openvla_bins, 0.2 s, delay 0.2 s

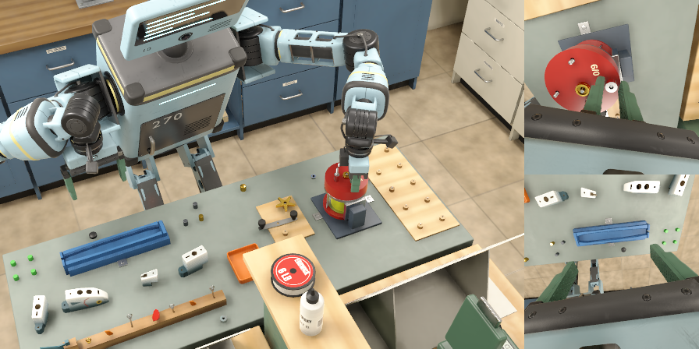R -382 23 1586, 1 71 71, -87 35 -35, 110. L 242 23 1783, 2 70 71, -4 71 -70, 23. Base. Camera 1424, -2 -70 -71

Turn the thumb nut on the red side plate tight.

128 128 128 128 128 128 255 128 128 128 126 66 65 52 128 128 128
